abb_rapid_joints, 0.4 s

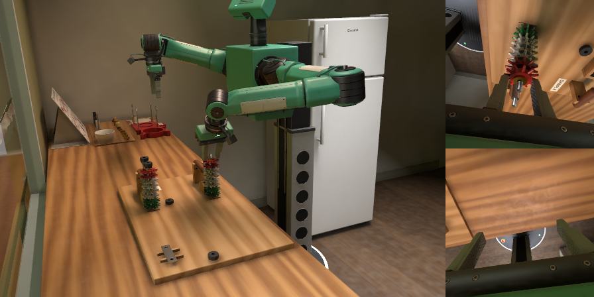R joints 107 32 -90 111 -73 94 -101, 493 -86 310, 0 0 -100, 0 -100 0, 110. L joints 58 94 -65 120 -66 72 -66, 410 412 168, 1 -45 -89, 100 5 -2, 35. Torso joints 686. Base. Camera 768 1620 580, -30 -91 -30, -94 33 -4
T_ROB_R: MoveAbsJ [107.4,32.3,-89.7,111.1,-72.9,93.7,-100.6], vmax, fine, tool0;
T_ROB_R: g_MoveTo 110.0;
T_ROB_L: MoveAbsJ [58.1,93.9,-64.5,119.7,-66.4,71.9,-65.7], vmax, fine, tool0;
T_ROB_L: g_MoveTo 35.1;
Set_torso [686.1];
Set_base [0.0,0.0,0.0];

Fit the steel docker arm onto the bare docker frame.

T_ROB_R: MoveAbsJ [107.3,32.2,-89.7,110.9,-72.9,93.7,-100.7], vmax, fine, tool0;
T_ROB_L: MoveAbsJ [57.8,92.8,-62.8,109.7,-67.5,78.1,-72.7], vmax, fine, tool0;
T_ROB_L: g_MoveTo 38.1;
